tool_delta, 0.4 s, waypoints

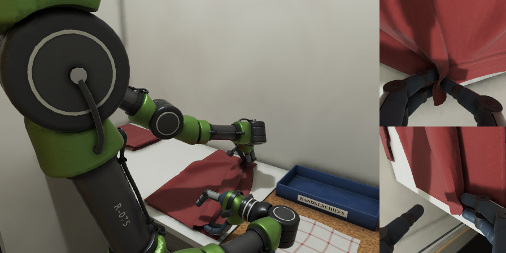R 40 536 722, -63 58 52, 43 82 -39, 53, tips 0 -36 146, 12 34 147, -12 34 147. L 222 556 1108, 18 89 43, -55 -27 79, 0, tips 0 5 142, 12 -9 145, -12 -10 146. Base. Camera 588, 0 34 94, 100 1 0

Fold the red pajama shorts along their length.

R500495500500500500513t500494500i500507500m500507500 L500501500499500501500t500493496i500508496m500509496 B500501500
